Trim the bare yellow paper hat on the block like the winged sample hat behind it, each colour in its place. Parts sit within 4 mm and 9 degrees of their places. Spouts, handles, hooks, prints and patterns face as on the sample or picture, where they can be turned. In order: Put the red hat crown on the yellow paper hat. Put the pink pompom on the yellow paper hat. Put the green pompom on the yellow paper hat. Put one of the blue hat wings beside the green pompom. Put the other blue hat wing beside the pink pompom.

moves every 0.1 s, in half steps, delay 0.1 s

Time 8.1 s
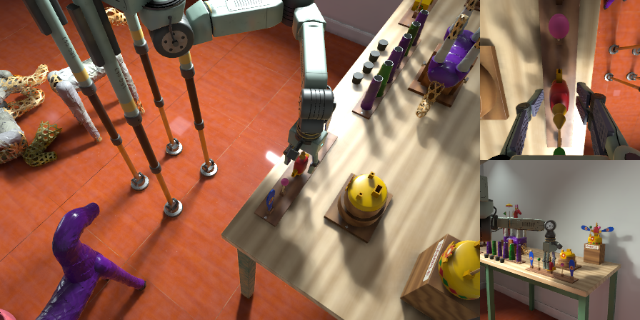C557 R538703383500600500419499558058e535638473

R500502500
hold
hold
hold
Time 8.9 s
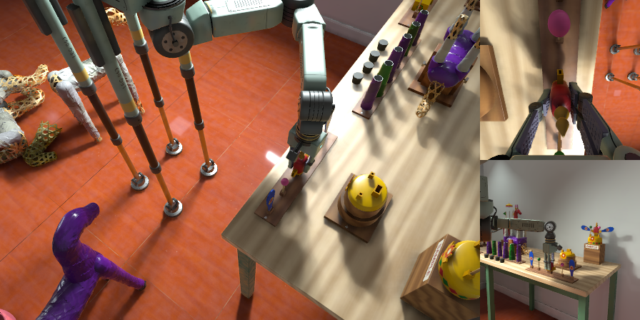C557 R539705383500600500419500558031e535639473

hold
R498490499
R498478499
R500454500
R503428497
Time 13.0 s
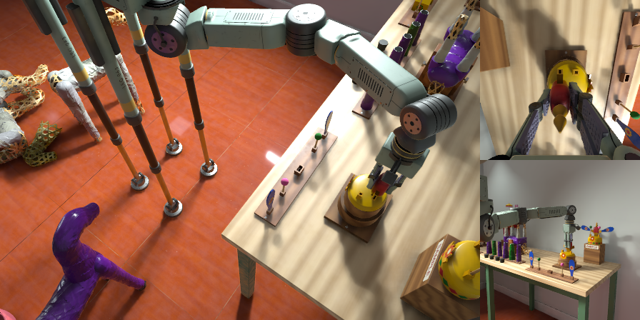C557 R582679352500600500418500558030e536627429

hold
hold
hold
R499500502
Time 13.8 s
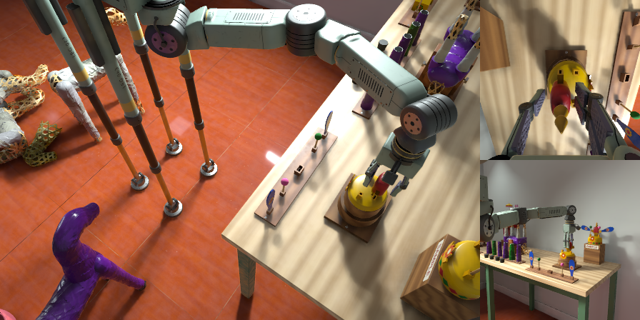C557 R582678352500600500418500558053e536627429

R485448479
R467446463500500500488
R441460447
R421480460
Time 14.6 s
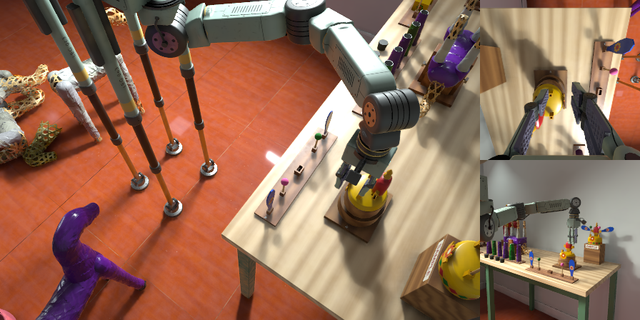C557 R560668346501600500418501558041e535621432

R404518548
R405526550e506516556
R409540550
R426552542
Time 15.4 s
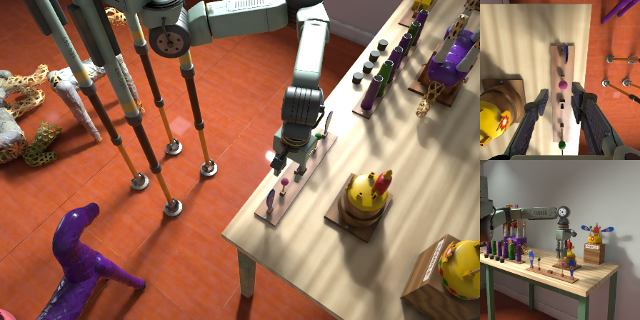C557 R526684364501600500418501558041e538627453

hold
hold
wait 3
R500502500
hold
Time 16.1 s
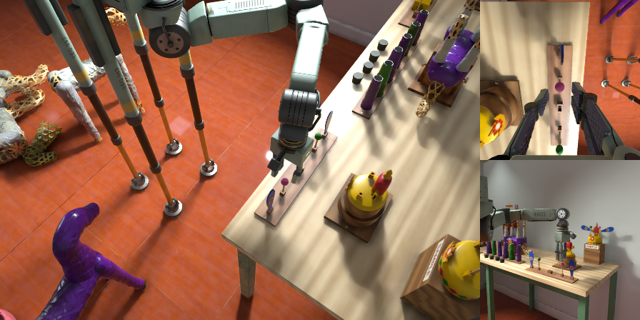C557 R525686365500600500418500558041e538629454

hold
hold
R500508500
R500522500
R501538498
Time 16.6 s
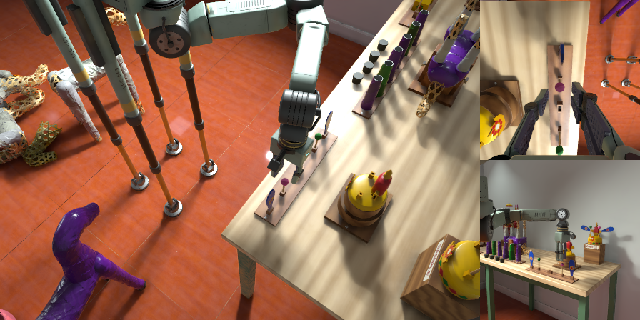C557 R525687365500600500418500558041e538629454

R501546498
R498542499
R500530500500502500478
R500516500
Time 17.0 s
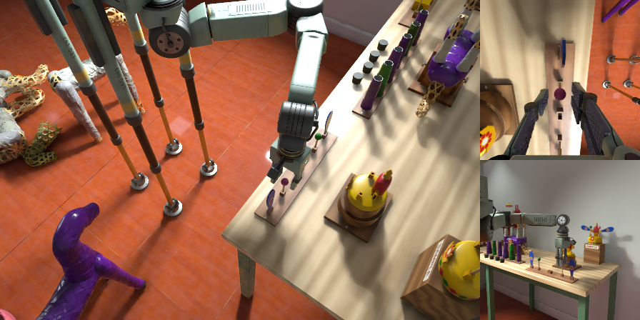C557 R525695364500600500418500558041e538633454

R500508500500500500500
hold
hold
hold
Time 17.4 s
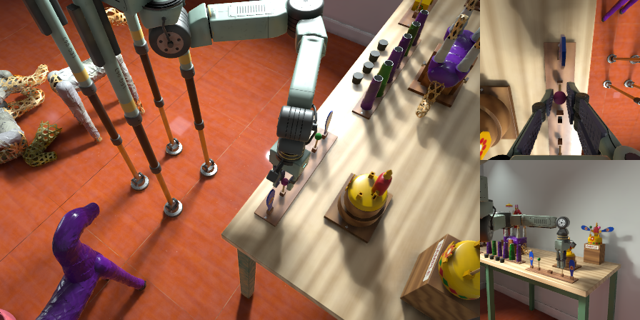C557 R525698364500600500419500558020e538634454

hold
hold
R500490500
R500480500
R500468500
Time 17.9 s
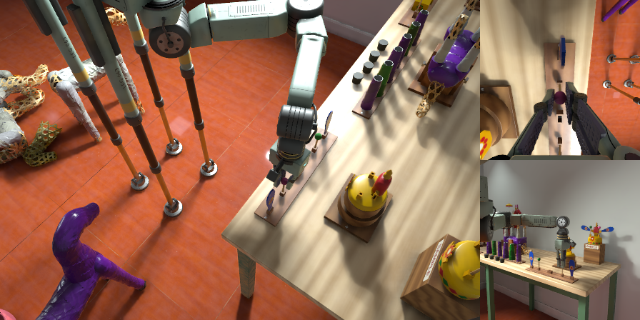C557 R525696364500600500419500558019e538634454

R503460499
R516446498
R533436494
R558436489
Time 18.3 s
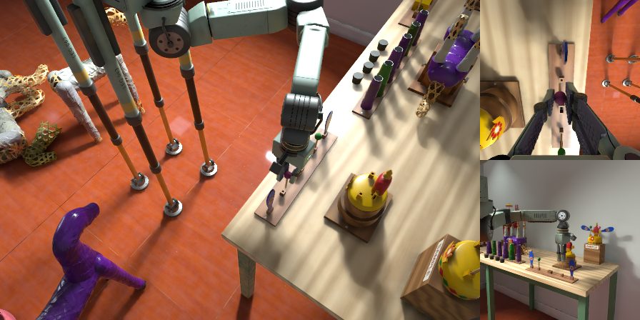C557 R528686364500600500419500558019e538629454

R579440484
R593440483497500501500
R592444480
R593452477
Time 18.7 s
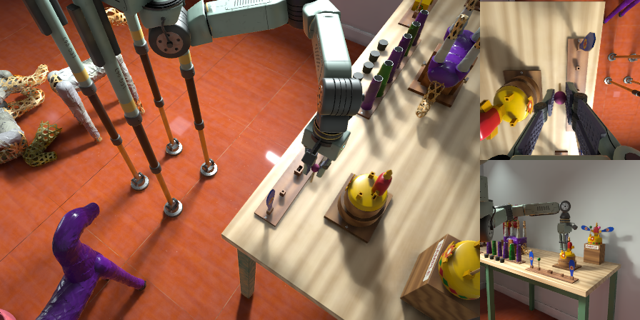C557 R544673361499600499419500558019e537624451

R593458470
R585474465499500497500
R572490464
R552500471
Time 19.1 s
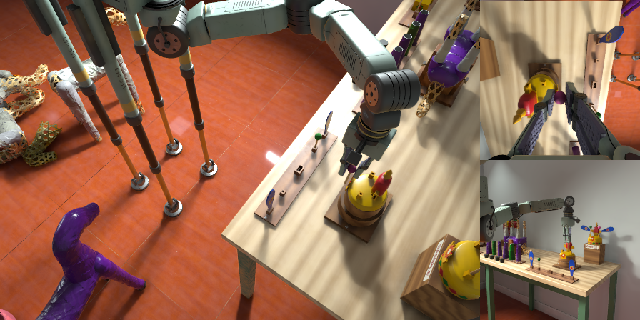C557 R563666354499600498419500558019e536621441

R531504480
R513504490
hold
hold
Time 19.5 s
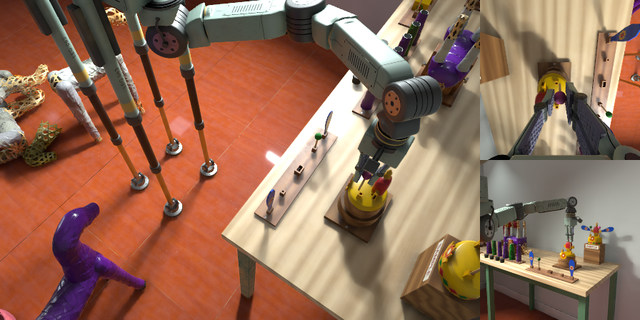C557 R569666351499600498419500558019e535621434

hold
hold
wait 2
R508502497502500501500
R512504492504500501500
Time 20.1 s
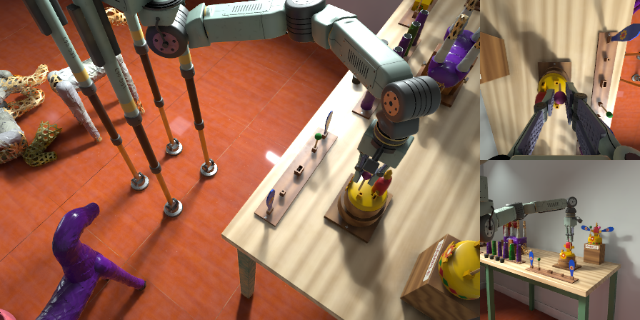C557 R569666351500600498419501558019e535621434

R512508492506500500500
R506510496
R503512499
R503514499
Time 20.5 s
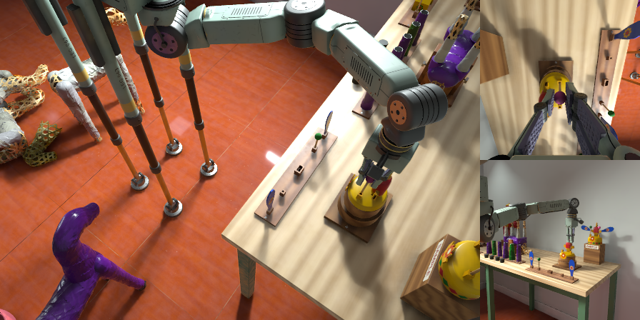C557 R571668350499600502419498558019e535621430

R501516498
R500514500
R499512502
R500510500
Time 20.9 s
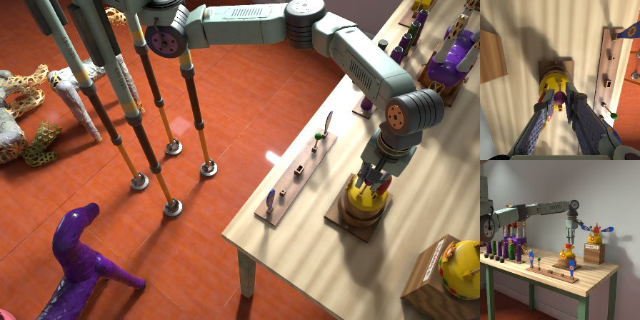C557 R571671349499600501419499558019e535623430

hold
hold
hold
R500500500500500500505
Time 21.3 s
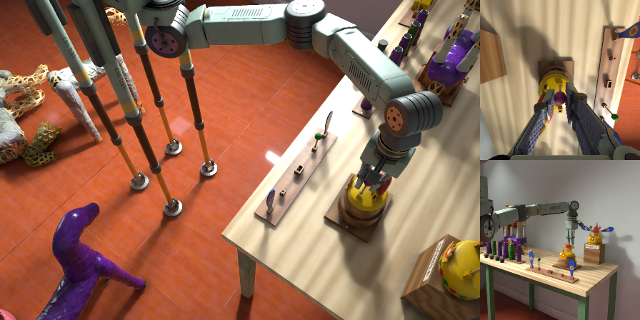C557 R571672349499600501419499558019e535623430

hold
hold
hold
R500496500
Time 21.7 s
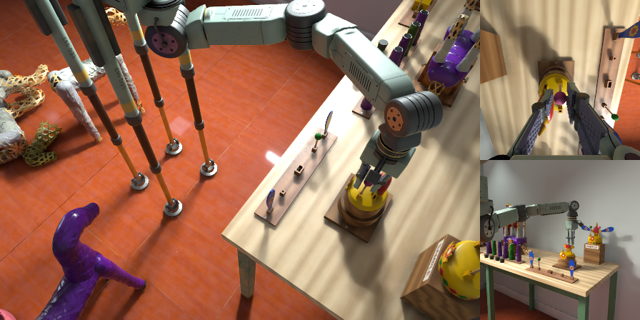C557 R571672349499600501419499558024e535623430

R499478502
R497458501
R497450501498500499500
R497454503
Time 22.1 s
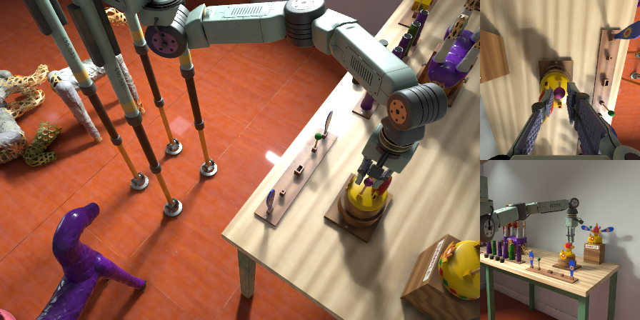C557 R571666350499600501419499558024e535621430

R490472509498500499500
R481488514
R482504512
R487512510
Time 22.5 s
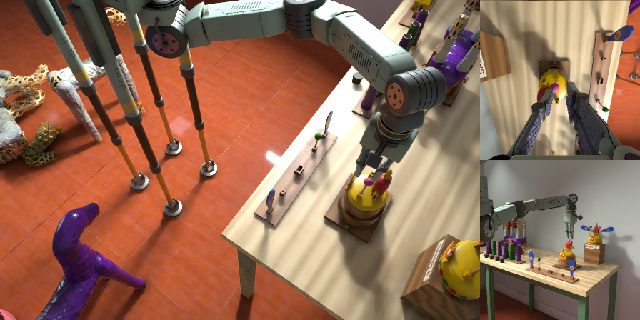C557 R568661352500600500419500558024e534618433

R494520504
R499524502
R500524500
R500520500
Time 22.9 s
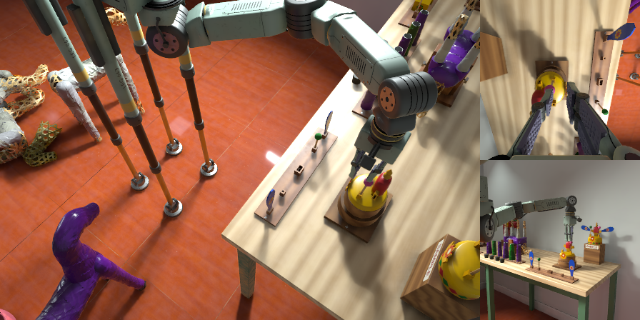C557 R567665352500600500419500558024e535619436

R500512500
hold
hold
hold
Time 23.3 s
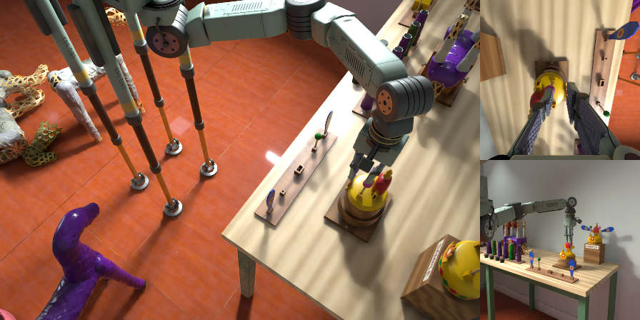C557 R567667352500600500419500558024e536621436

R500494500
R498482506500500500517
R492476525
R489480549e505498552
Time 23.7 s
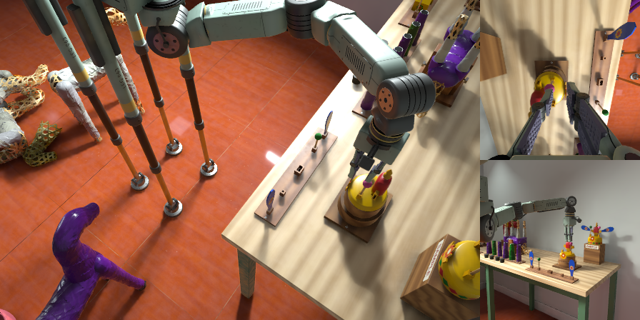C557 R567665353500600500419500558026e535620436

R487498577
R485518591
R483526598
R482526600
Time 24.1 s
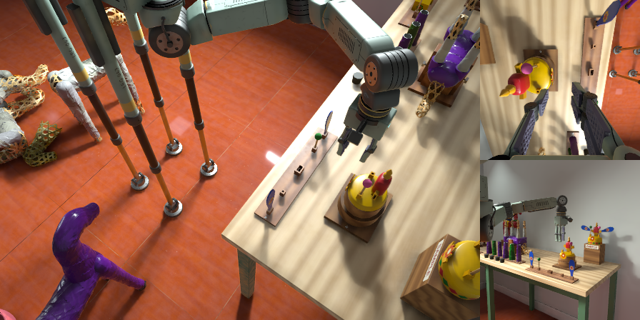C557 R564665367501600500419501558041e536621452

R482528600
R480532600
R477542590
R473556580
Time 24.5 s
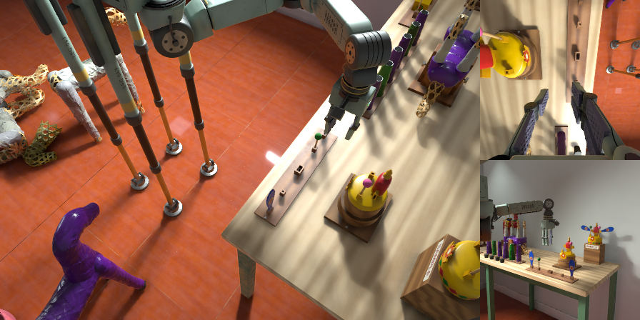C557 R559672391501600499419501558041e534624474

R471562557
R473558537
R479544520
R487528510
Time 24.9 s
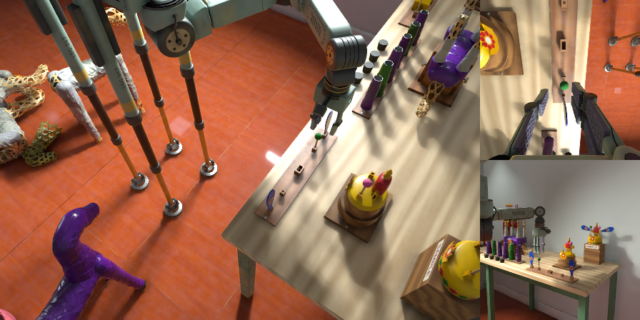C557 R554684402500600499419501558041e529631488

R494514504
hold
hold
hold
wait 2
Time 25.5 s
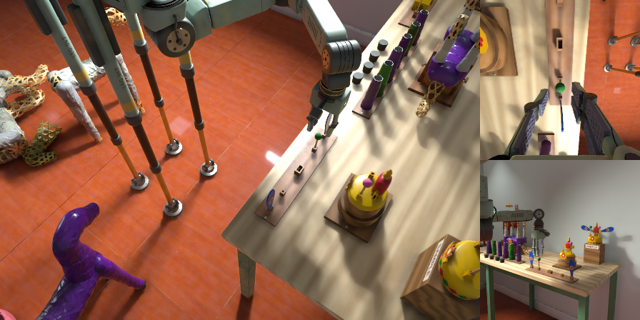C557 R553686402500600500419500558041e528632489

hold
R500508500
R500520500
R498536499
R497546501
R499542502
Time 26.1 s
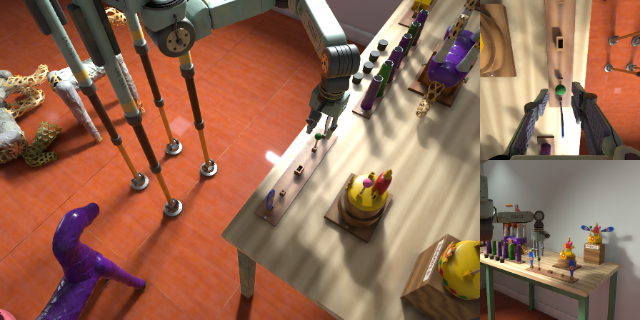C557 R553689402500600500419500558041e529634490

R500528500500498500478
R500516500
hold
R500502500
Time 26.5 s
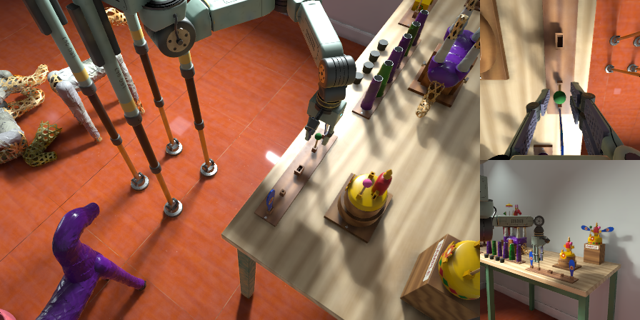C557 R552697402500600500418500558033e529638490

hold
hold
R500490500
R500480500
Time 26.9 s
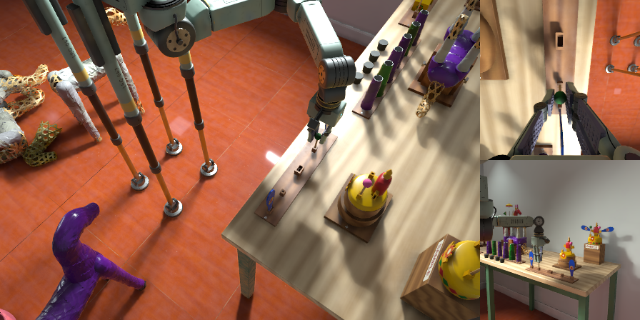C557 R552697402500600500418500558019e529638490

R500468500
R501460498
R508446486
R517434468
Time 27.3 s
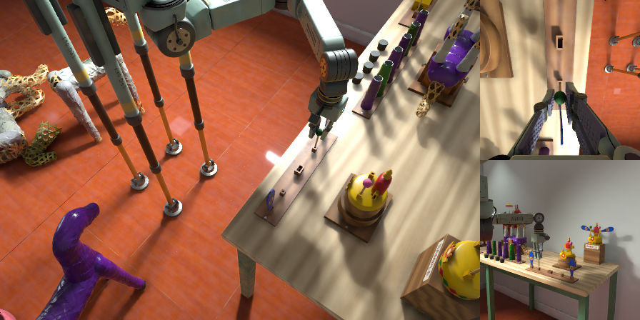C557 R552691402500600500418500558019e529634490

R525436441503500499500
R536440420
R539446412
R541446413501502498500
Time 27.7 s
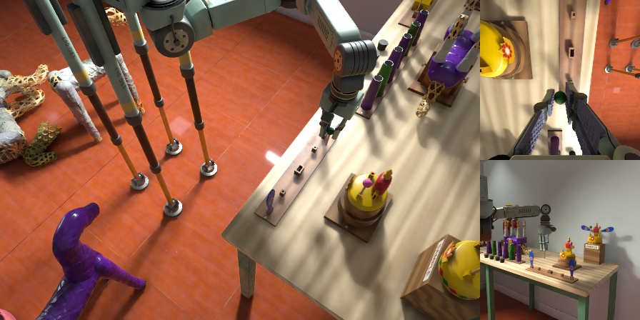C557 R558678391500600501418500558019e533627477

R545448413501502496500
R551458415
R557476426
R558490441
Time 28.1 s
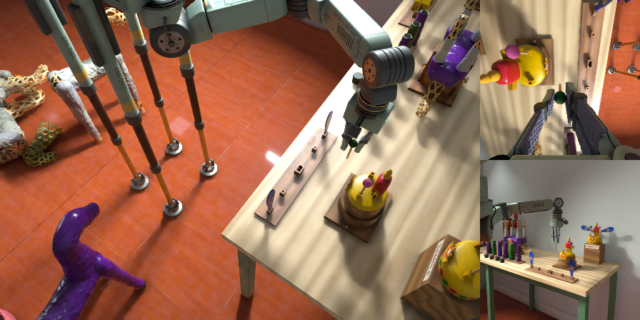C557 R567667373501600502419500558019e536621455

R546500460
R530504478
R516504491
R507502498
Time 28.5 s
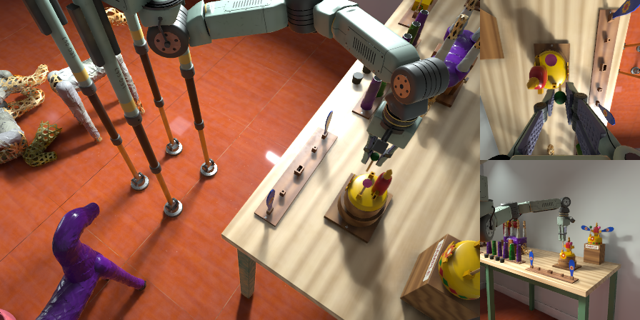C557 R576666363501600502419500558019e536620442

hold
hold
hold
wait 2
R511502504
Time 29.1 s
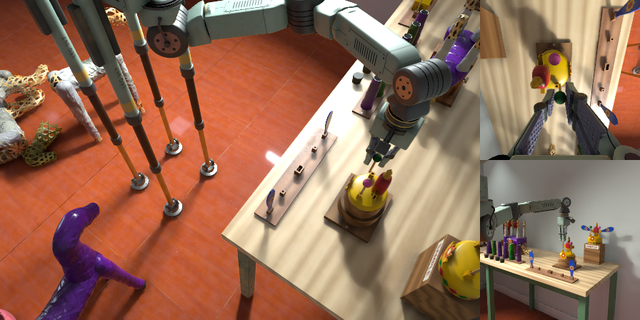C557 R577666363502600502419500558019e536620441

R521504506499500502500
R519506505499500504500
R513508505
R507512503
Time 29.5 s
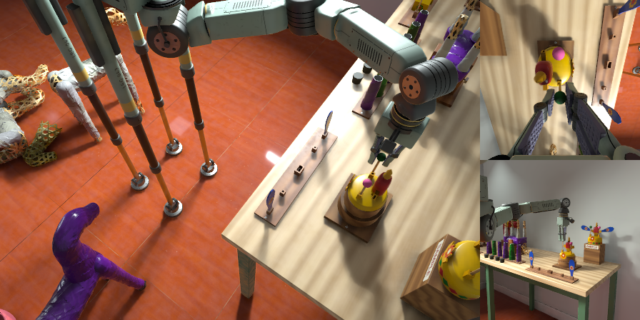C557 R580667364500600501419500558019e536621441

R502516501
R500516500
R500514500
R500512500
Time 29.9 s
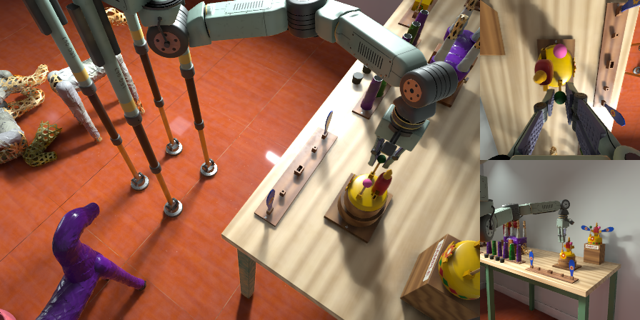C557 R581670364500600501419499558019e537623441

R500510500
hold
hold
hold
